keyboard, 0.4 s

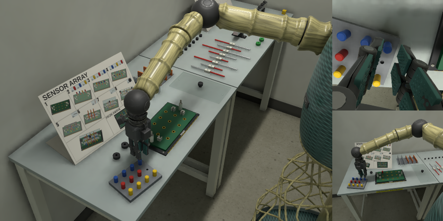R -88 970 932, 0 100 0, 69 0 72, 24. Camera 1058, 1 64 77, 100 -1 0

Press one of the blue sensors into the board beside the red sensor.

> f6
